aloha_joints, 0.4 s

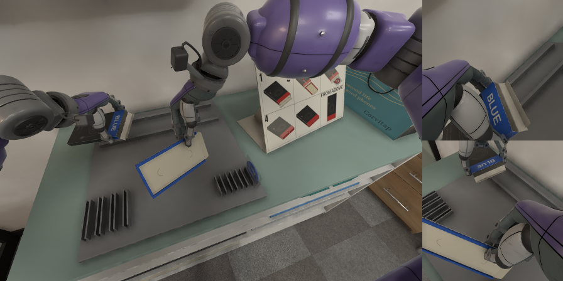R joints 121 46 -90 117 93 -69 55, 422 -54 197, -46 15 -88, 84 40 -37, 0, tips 15 42 124, 23 52 125, 7 52 125, -10 42 56. L joints 92 50 -65 115 45 -63 47, 567 114 169, 18 -11 -98, -93 31 -21, 84, tips 14 1 124, 24 -98 126, 6 -97 125, -10 -44 56. Torso joints 414. Base. Head -19 49. Camera 166 -25 491, 62 -21 -76, -32 -95 0
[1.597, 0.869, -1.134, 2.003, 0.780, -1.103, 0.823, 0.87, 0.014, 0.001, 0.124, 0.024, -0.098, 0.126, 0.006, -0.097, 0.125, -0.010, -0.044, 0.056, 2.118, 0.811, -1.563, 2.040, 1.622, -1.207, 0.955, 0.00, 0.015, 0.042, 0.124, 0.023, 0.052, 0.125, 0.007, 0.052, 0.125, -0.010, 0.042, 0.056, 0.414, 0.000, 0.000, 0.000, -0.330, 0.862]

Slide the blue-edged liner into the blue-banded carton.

[1.446, 0.817, -1.196, 2.182, 0.241, -1.087, 1.021, 0.72, 0.015, -0.007, 0.126, 0.024, -0.094, 0.126, 0.006, -0.095, 0.125, -0.010, -0.044, 0.056, 2.150, 0.881, -1.591, 2.026, 1.628, -1.325, 1.157, 0.00, 0.017, 0.060, 0.116, 0.021, 0.044, 0.121, 0.005, 0.042, 0.119, -0.010, 0.042, 0.056, 0.413, 0.000, 0.000, 0.000, -0.330, 0.861]
